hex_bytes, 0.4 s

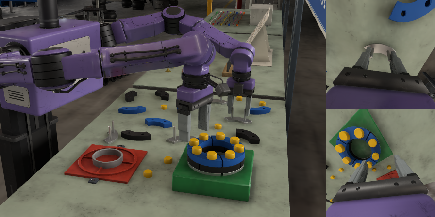R 79 429 951, 0 100 0, -62 0 -79, 76. L 279 554 1403, 0 100 -1, 92 0 -39, 55. Base. Camera 595, 0 36 93, 100 0 0

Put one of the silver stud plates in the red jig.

8008008008008008003196D37535647F28298CC86B800800800
